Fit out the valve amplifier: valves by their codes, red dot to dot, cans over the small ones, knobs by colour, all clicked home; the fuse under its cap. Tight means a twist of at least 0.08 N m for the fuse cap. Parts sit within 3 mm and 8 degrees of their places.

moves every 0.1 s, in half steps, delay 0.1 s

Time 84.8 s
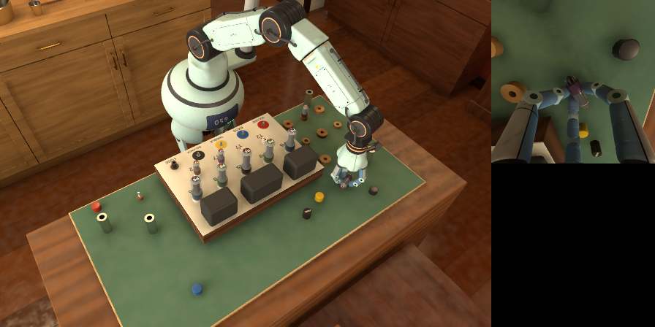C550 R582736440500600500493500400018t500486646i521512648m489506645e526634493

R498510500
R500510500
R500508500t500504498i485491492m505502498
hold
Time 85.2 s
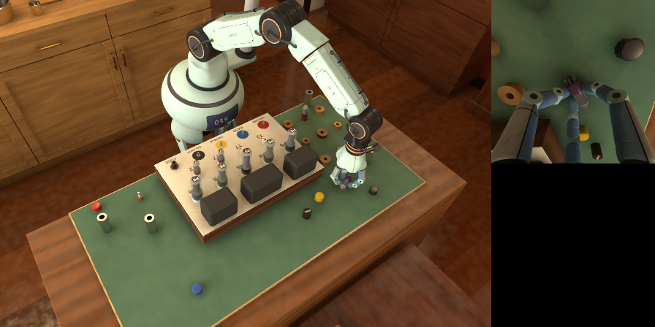C550 R582738440500600500493500400018t500486646i521512648m489506645e526635492

hold
hold
Rt500502499i492495497m503501499
Rt500500501i500500501m500500501
Rt500498500i502501500m498501500
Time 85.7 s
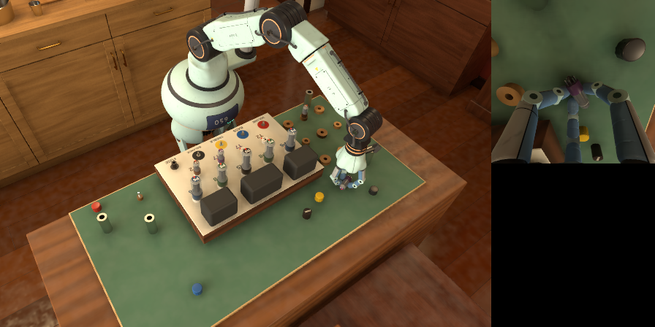C550 R582738440500600500493500400019t500486646i521512647m488506644e526635492

Rt500496500i504502500m497503500
Rt500487500i508505499m490507501
Rt500485500i508504499m487509501
Rt500491500i507504498m491506501
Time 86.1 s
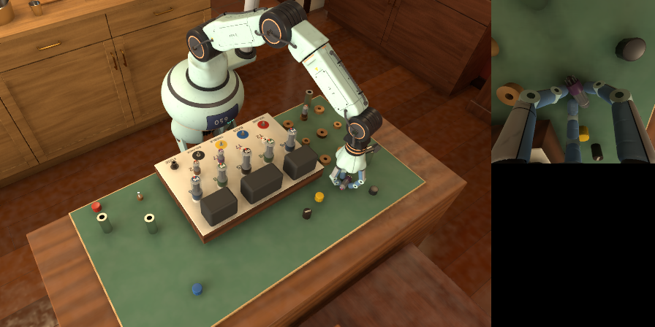C550 R582738440500600500493500400028t500480646i524514647m484509645e526635492

Ri501500499m495503501
Ri496498500
Ri495497501
hold
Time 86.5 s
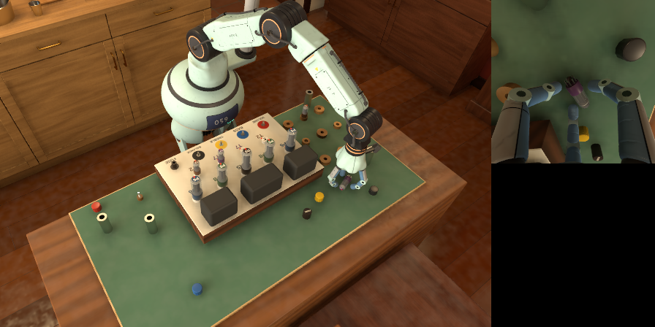C550 R582738440500600500493500400045t500471646i529517646m475514646e526635492

hold
hold
hold
R500496500
R500490500
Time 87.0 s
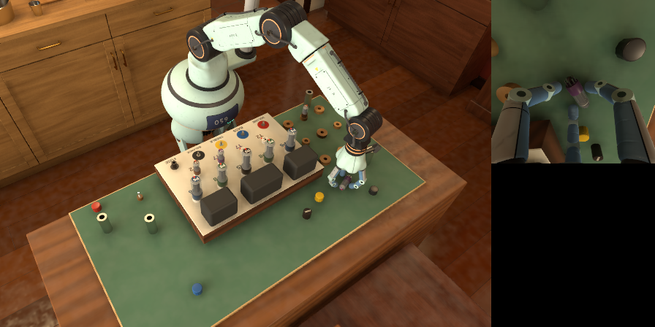C550 R582738440500600500493500400042t500471646i525515647m475515646e526635492

R500482500
R500476500
R500474500
R500474500
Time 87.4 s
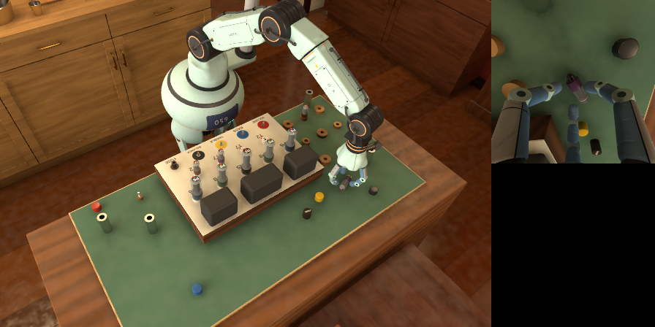C550 R582734440500600500493500400042t500471646i525515647m475515646e525633493

R502482500
R502492500
hold
hold
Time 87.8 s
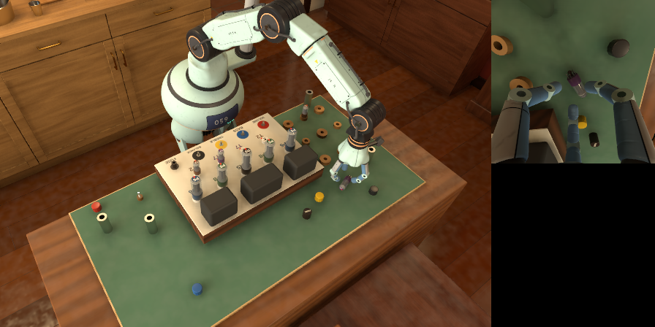C550 R582731440500600500493500400042t500471646i525515647m475515646e525632494

hold
hold
R498496498513510491500t500504500i497498499m503498500
R498492496529522482500
R495490490543530479500t500502499i495497498m504497498
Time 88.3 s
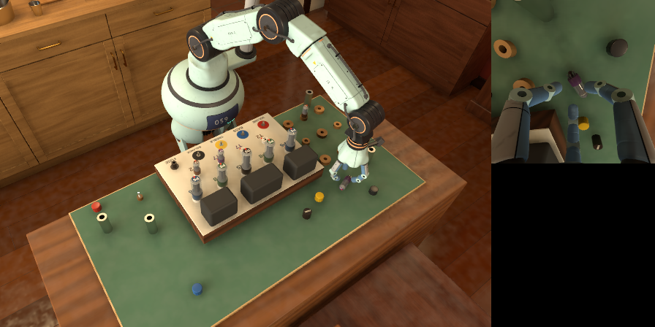C550 R582730440504600507488508401039t500473646i524514647m476514647e524632493

R495488486552534476500t500512495i482490492m517490492
R497494482556534476500t500505499i494497498m507496498
R494500478560534477500t500511496i487493494m514492494
R494506478559530483500t500494504i509505505m491505505
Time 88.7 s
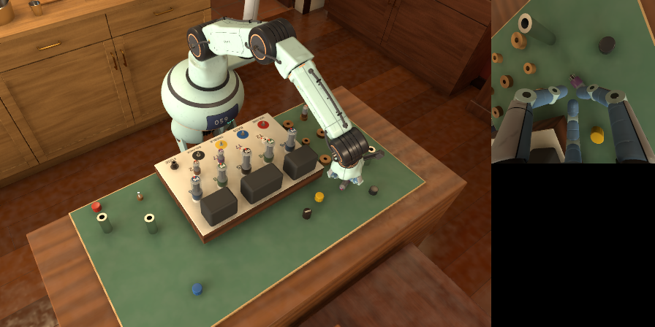C550 R582728438526588540469547417016t500481644i513508642m487507642e519641481

R495510482555526486500t500493503
R497516490537516491500
R498520494518508497500
R500514498i502501500
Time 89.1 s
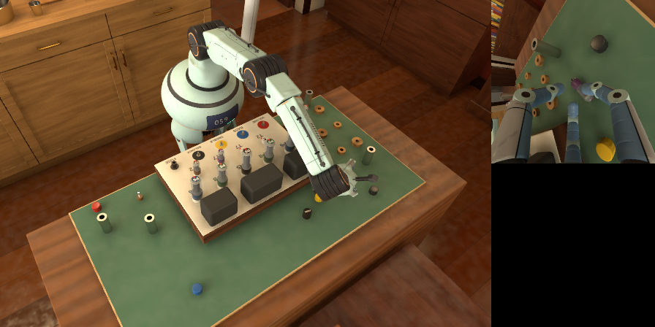C550 R581730435541568561463574443032t500476646i520512647m479512647e515661470

R500506502502500500500
hold
hold
hold
R500508500
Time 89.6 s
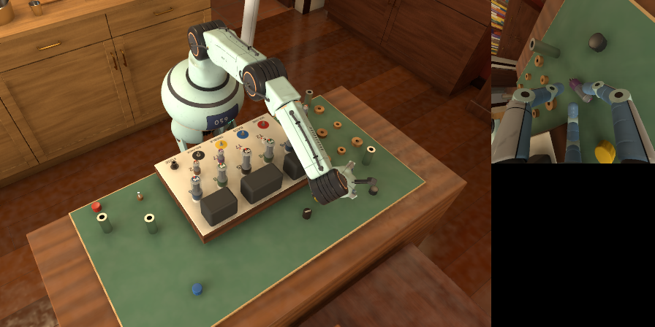C550 R581731436541567562463574445034t500475646i522513647m479512647e515663469

R502518500
R502522500
R500520500
R500516500
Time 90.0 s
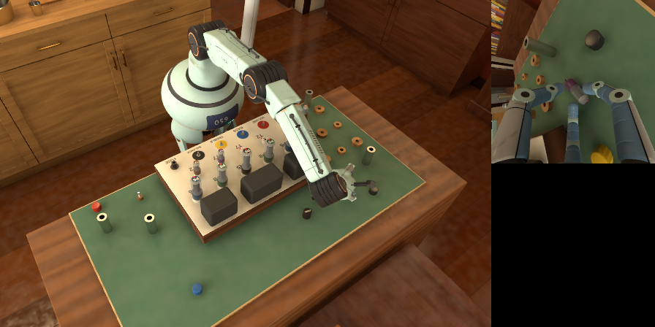C550 R581734435541567562463574445034t500475646i522513647m479512647e515665469

R500510500
hold
R500502500
hold
hold
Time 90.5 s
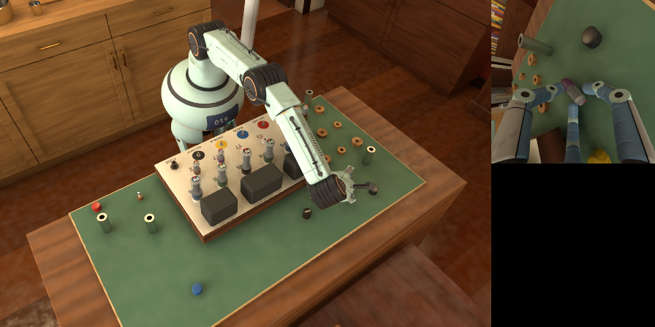C550 R581736435541567562463574444034t500475646i522513647m479512647e515667468

R500502500t500504500i496498500m505497500
hold
R500502500t500504500i496497500m505497499
R500504500t500504500i496497500m506497499
Rt500504500i496497500
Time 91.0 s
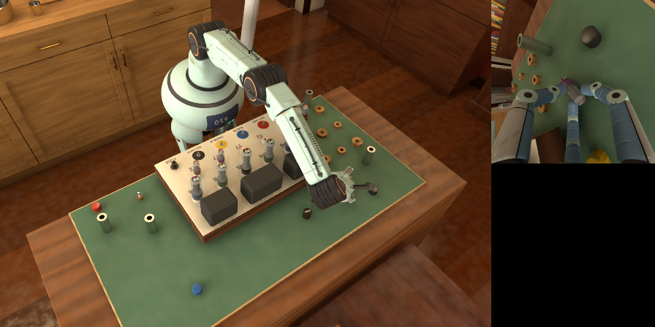C550 R581737435541567562463574444025t500479646i518511647m483510647e515667468

Rt500504500i499500500m500501500
Rt500504500i500501499
Rt500504500i500501499
Rt500504500
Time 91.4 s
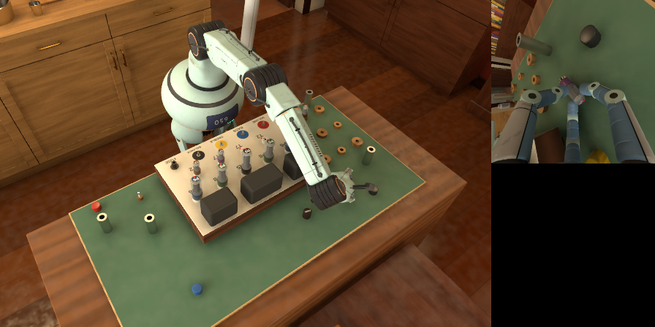C550 R581737435541567562463574444020t500484646i518509647m483509647e515668468

R500500500t500501499i495498499m504498498
R500498500t500504497i491496496m509495496
R500496500
R500494500t500505498i491496497m509496497
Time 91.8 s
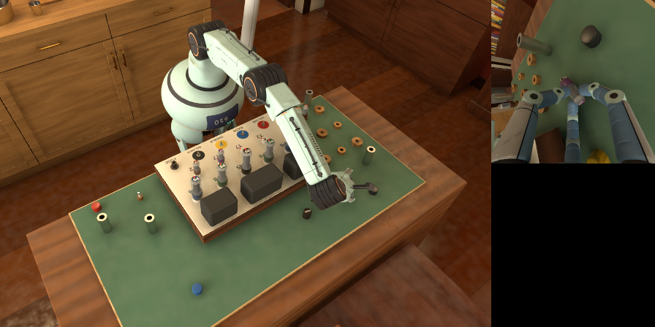C550 R581737435541567562463574445017t500487645i516508646m484508646e515667468

R500492500i491497497
Rt500503499m509497496
Ri491497496
Rm510498496
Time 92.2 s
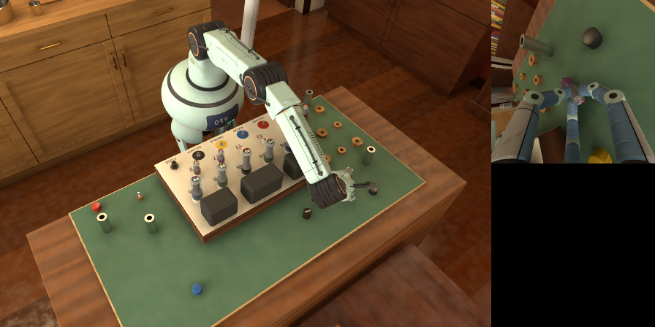C550 R581735435541567562463574444015t500488645i516508646m485507646e515666469

hold
R500498500t500503498i489496495m511497495
R500494500t500507497i484494492m515494492
R500490500m516494492
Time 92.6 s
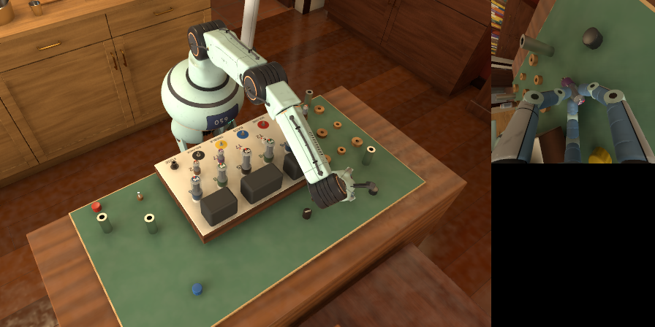C550 R581735435541567562463574444015t500488645i516508646m485507646e515666469

R500488500i484494492
R500488500m516494492
R500486500i483494492
R500482500m517495492
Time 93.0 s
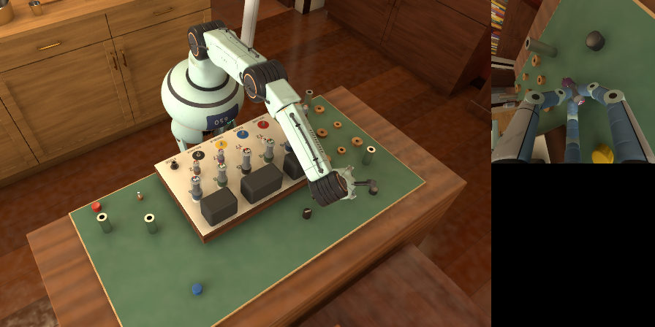C550 R581733435541567562463574444014t500489645i516508646m485507646e515665469

R500478500
R500476500m517495491
R500484500i483495491
hold
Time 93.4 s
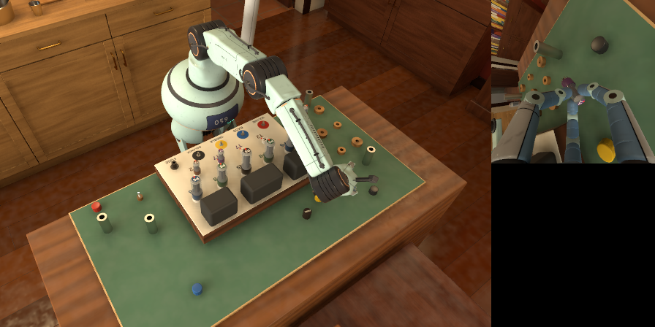C550 R581728435541567562463574444014t500489645i516508646m486507646e515662469

Rt500505497
Ri483495492m517496491
Ri483496492
hold
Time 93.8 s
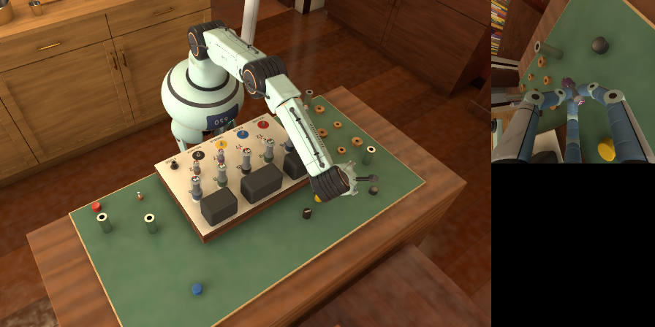C550 R581728436541567562463574444014t500489644i516508646m486507646e515662469

hold
R500478500t500504498
R500456502496500502500
R499456510483500511500
R496468520470498522500
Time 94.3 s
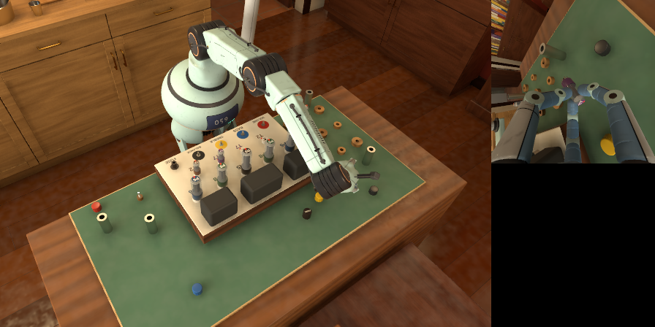C550 R581723436541568561462573444014t500490644i516508646m485507646e514658470

R492480531462498527500
R491488537460500529500m518496491
R491492537458500529500
R493498537458498531500
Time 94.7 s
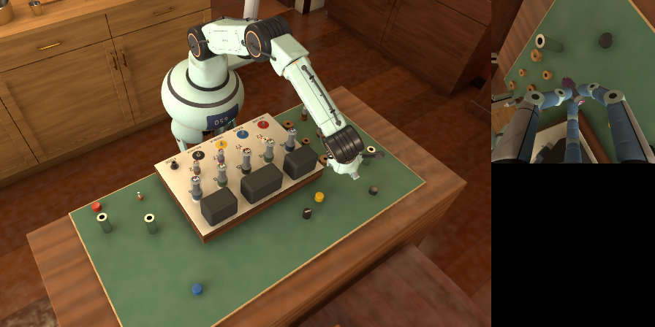C550 R580719441526587541451549428014t500490644i516508646m486507646e516636483

R493500539458498531500
R493500539458500531500t500503498i482496491m518497491
R491498539460500529500t500503499
R493500539460500529500
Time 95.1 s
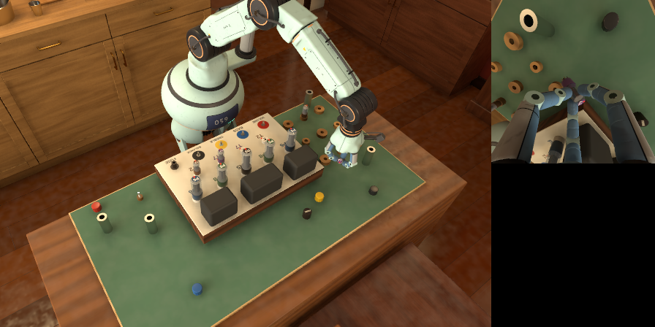C550 R577719448505599511444512418014t500489644i516508646m486508646e518622497

R493502537458500529500t500503499
R493502537458498529500
R491502537460498531500
R491502537460500531500
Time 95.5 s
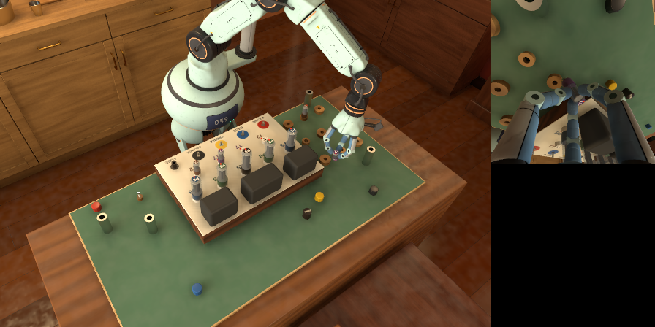C550 R575720456484597480446475420014t500489645i516508646m486508646e521617509

R493506535460500529500t500502499
R492510533464500525500
R494516527477500516500
R495518518490500507500
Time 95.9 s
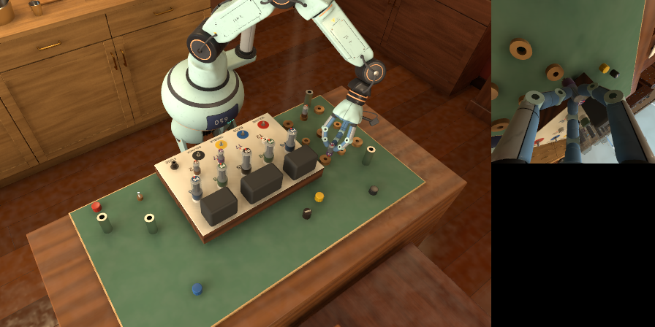C550 R572720463465581454455442432014t500489645i516508646m486508646e529619517

R497512508
Ri481497491
hold
hold
